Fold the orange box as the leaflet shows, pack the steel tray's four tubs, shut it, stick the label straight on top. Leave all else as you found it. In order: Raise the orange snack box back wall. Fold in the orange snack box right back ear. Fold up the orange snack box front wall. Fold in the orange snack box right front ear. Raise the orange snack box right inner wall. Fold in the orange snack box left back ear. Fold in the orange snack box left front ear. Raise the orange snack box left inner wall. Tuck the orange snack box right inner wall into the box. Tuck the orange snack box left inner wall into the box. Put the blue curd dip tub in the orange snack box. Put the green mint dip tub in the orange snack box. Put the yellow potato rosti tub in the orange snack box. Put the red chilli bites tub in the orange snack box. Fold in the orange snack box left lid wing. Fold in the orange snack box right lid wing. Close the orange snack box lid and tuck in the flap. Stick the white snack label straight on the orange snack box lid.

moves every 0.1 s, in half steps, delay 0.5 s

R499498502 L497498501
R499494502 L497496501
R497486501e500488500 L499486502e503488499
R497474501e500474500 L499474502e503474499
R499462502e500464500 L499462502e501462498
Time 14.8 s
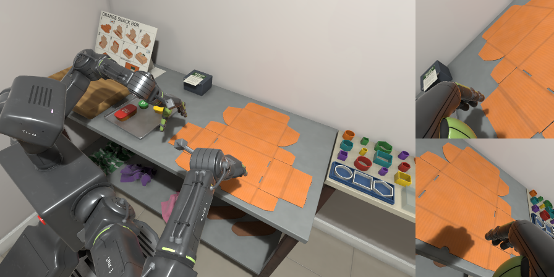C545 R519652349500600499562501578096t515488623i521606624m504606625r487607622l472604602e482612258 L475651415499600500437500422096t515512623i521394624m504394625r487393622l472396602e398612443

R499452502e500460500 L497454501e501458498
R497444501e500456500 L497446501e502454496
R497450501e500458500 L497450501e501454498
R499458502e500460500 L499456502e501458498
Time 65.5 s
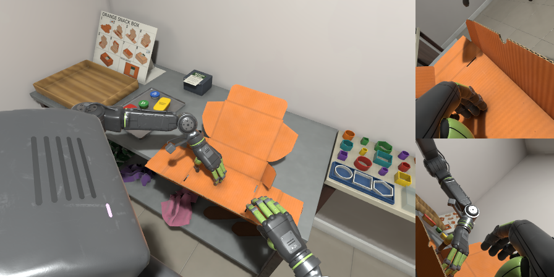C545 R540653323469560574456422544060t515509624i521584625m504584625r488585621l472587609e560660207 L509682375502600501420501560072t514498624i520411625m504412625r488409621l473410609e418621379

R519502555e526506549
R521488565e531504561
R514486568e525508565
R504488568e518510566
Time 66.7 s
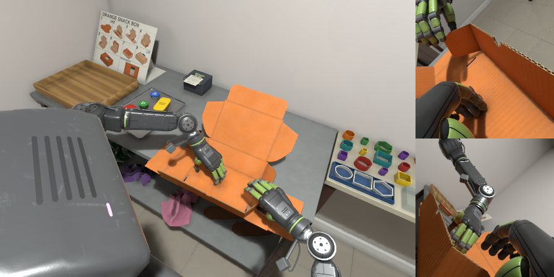C545 R544665347466568566444430544063t516507624i521585625m504585625r488585621l472588609e568666233 L509682375502600501420501560072t514498624i520411625m504412625r488409621l473410609e418621379

R552494489t502510499i500494500l500499500
R577492476t502510499i500494500m500497500
R576492465t501497500i500501500m500499500
R571492456e514480460
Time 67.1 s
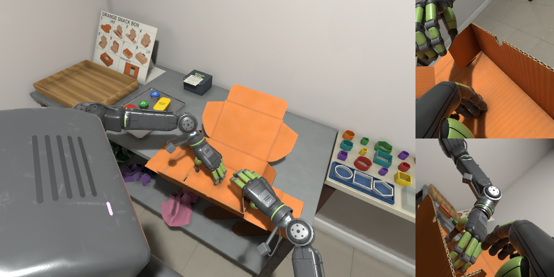C545 R532665353467568566444430544062t513508625i521585625m504585625r488585621l472588609e566668241 L509682375501600501420501560072t514498624i520411625m504411625r488409621l473410609e418621379

R566492449e512478455
R561492445e507478452
R552492445e503480455
R531496466e502488472
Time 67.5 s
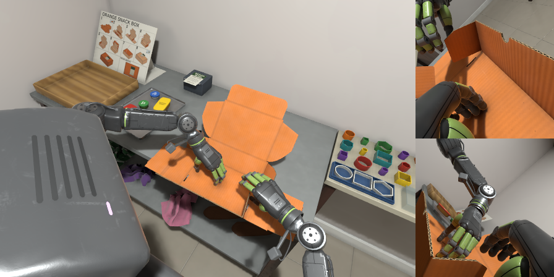C545 R542664350467567566444429544048t515518624i521579625m504583625r488583621l472586610e567667239 L509682375501600501420501560072t515498624i520410625m504411624r488409621l473410609e418621379

R511498490e502496490
Re502498501
R498500504
R500504496500500504500t500501500i500499500r500499500l500498500
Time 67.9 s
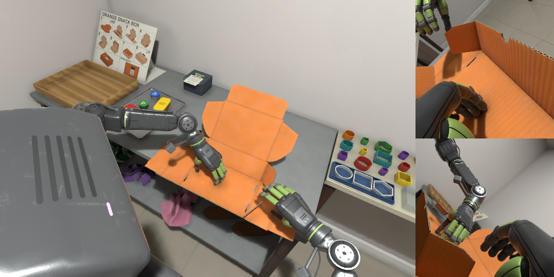C545 R556662338467567566444429544056t515511624i521582625m504583625r488583621l472586610e569663229 L509682375501600501420501560072t515498624i520411625m504411625r488409621l473410609e418621379

R510522460501496522500t500506500i500497500m500499500
R520542428502494538500t500501500i500499500m500500501r500498500l500498500
R521560426503494541500t500507499i500496500m500498500
R513570444503496532500t500499500i500500501
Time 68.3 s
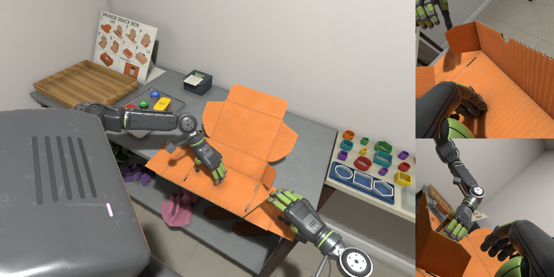C545 R559662335467567566444429544056t515511624i521582625m504583625r488583621l472586610e570661226 L509682375502600501420501560072t514498624i520411625m504412625r488409621l473410609e418621379

R503576479500496518500e474524503
R498576508i500501500e490520522
R505548536e501516540
R513514552
